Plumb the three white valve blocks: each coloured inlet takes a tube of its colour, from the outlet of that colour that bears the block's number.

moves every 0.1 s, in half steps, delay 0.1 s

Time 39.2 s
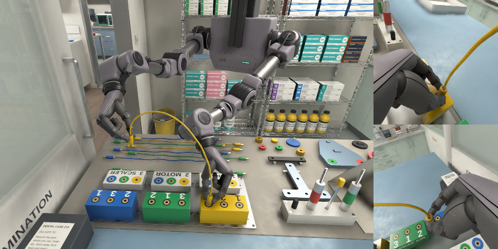C529 R465577376561570464439513422000t513535624i521557626m505545563r488543555l472540551e492552483 L522612355466570437407485533001t516465625i521442626m505456569r489460561l473462556e562579459

Lt500501500
Lt500502500i500498500
Lt500506500i501494500m500500501r500500501
Lm500500503r500500502l500500502
Li500497500m500500504r500500503
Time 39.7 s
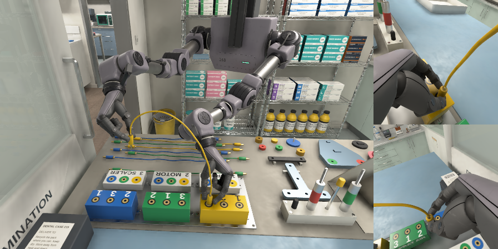C529 R465577376561570464439513422000t513535624i521557626m505545563r488543555l472540551e492552483 L522613355467571438407485533008t516470625i522437626m505456570r489460562l473462557e562579458

L499498498t500501500l500501502
L499496498r500500502
L499494498m500500501
L499492498l500500501
L499492498
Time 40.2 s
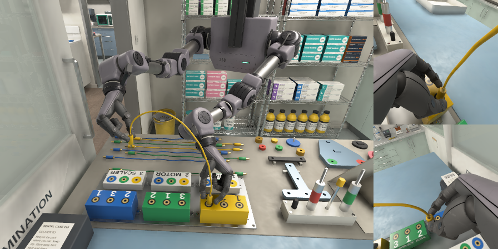C529 R465577376561570464439513422000t513535624i521557626m505545563r488543555l472540551e492552483 L522612355467571438407485533011t515472625i522436626m505456574r489460566l473463559e562578458

L499494498
L500496500
hold
hold
hold
L500494500t500499500
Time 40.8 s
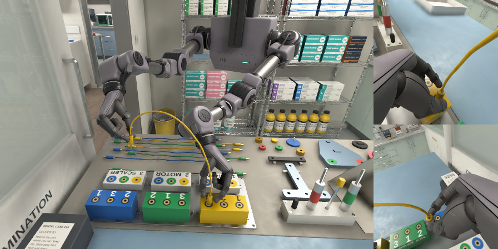C529 R465577376561570464439513422000t513535624i521557626m505545563r488543555l472540551e492552483 L522610354466571438407485533011t515472625i522436626m505456574r489460566l473462560e562578458

L500484500
L501478498
L501480498
L502488499
hold
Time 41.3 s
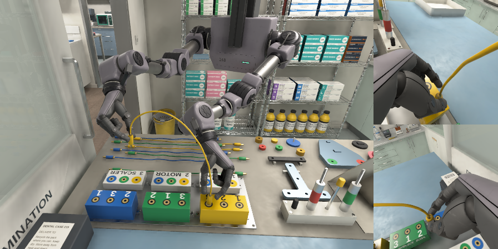C529 R465577376561570464439513422000t513535624i521557626m505545563r488543555l472540551e492552483 L522606354466571438407485533010t516471625i522436626m505456574r489460566l473462560e562577458

L500500500
hold
Lt500497500i500502500
Lt499494500i499505500
L501500502
Lt500494500i500505500
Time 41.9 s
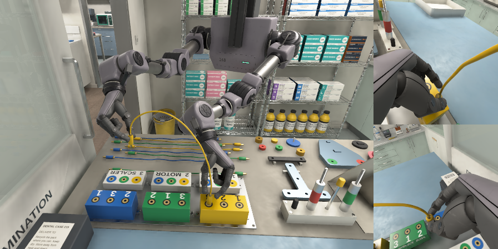C529 R465577376561570464439513422000t513535624i521557626m505545563r488543555l472540551e492552483 L522606354466571438407485533007t515469625i522437626m505456574r489460566l473462560e562577458

Lt500494500i499505500
Lt500494500i499505500
Lt500494500i500506500
Lt500500499i499506499
Lt500496499i499504499
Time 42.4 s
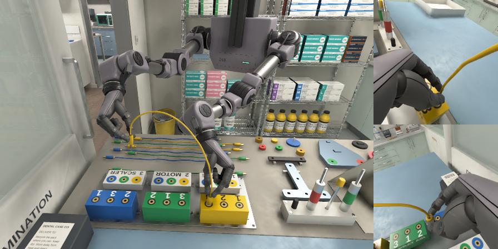C529 R465577376561570464439513422000t513535624i521557626m505545563r488543555l472540551e492552483 L522606354466571438407485533000t515462625i521444626m505456574r489460566l473462560e562577458

L500502500t502482494i499515494m500500499r500500499l500500499
Lt504469487i498526486m500500497r500500497l500500497
Lt505461480i497534478
Lt504466483i497531482m500500497r500500497
Lt503472487i498526486m500500497r500500497l500500498
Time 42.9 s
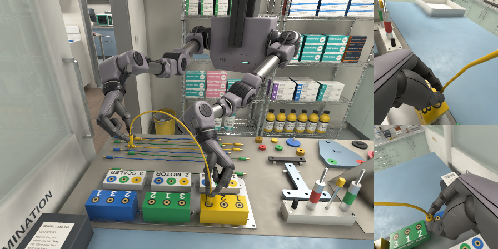C529 R465577376561570464439513422000t513535624i521557626m505545563r488543555l472540551e492552483 L522606354466571438407485533000t515460625i521447626m505456572r489460563l473462557e562577458

L500504500t502477491i498521490m500500497l500500498
L500506500t502483494i499515493m500500497r500500497l500500498
L500508500t501488496i499510496r500499499l500499499
L501512502t500490497i499509497m500500501r500499500
L502518501499500498500t501489497r500500502l500499501
